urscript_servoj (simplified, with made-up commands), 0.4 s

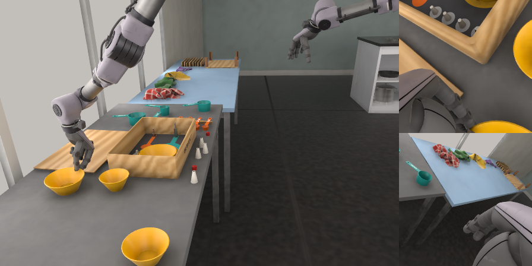R joints -48 60 136 5 -48 57, 311 -368 340, 0 0 -100, 100 0 0, 96, tips 15 -12 123, 26 105 124, 5 106 125, -16 106 122, -40 102 103. L joints 8 33 40 46 -56 -84, 261 602 55, -33 41 -85, -54 66 53, 0, tips 15 -42 124, 21 -53 125, 5 -53 125, -11 -40 64, -27 -38 57. Torso joints 789. Base. Camera -799 551 573, 86 -34 -38, -38 -92 -4
right: servoj([-0.8436, 1.0557, 2.3671, 0.0948, -0.8386, 0.9909])
right: rq_move(0)
right: set_thumb([0.015, -0.012, 0.123])
right: set_index([0.026, 0.105, 0.124])
right: set_middle([0.005, 0.106, 0.125])
right: set_ring([-0.016, 0.106, 0.122])
right: set_little([-0.040, 0.102, 0.103])
left: servoj([0.1428, 0.5745, 0.6988, 0.8047, -0.9822, -1.4638])
left: rq_move(255)
left: set_thumb([0.015, -0.042, 0.124])
left: set_index([0.021, -0.053, 0.125])
left: set_middle([0.005, -0.053, 0.125])
left: set_ring([-0.011, -0.040, 0.064])
left: set_little([-0.027, -0.038, 0.057])
set_torso([0.789])
set_base([0.000, 0.000, 0.0000])

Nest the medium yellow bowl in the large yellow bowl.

right: servoj([-0.8447, 1.0591, 2.3665, 0.0934, -0.8372, 0.9950])
left: servoj([-0.1290, 0.6946, 1.2251, 0.8426, -1.1378, -1.1157])
left: set_thumb([0.019, -0.069, 0.110])
left: set_index([0.020, -0.039, 0.118])
left: set_middle([0.005, -0.039, 0.118])
left: set_ring([-0.011, -0.040, 0.060])
left: set_little([-0.027, -0.038, 0.055])
set_base([0.000, 0.000, -0.0002])
